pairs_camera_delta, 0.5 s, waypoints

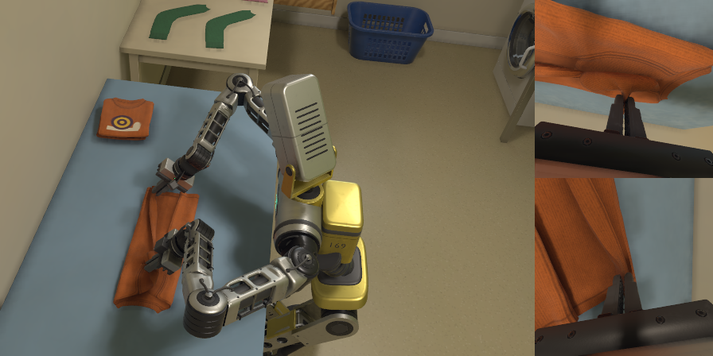R -349 40 1819, -69 50 53, -72 -52 -45, 5. L -323 242 1581, -71 47 52, -7 69 -72, 5. Base. Camera 1368, 10 -71 -70

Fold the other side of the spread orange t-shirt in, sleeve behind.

R: position x=-10 y=-3 z=-3 grip=+1 | L: position x=-26 y=-13 z=-10 grip=+2 | base forward=+0 left=+0 turn_left=+0.0
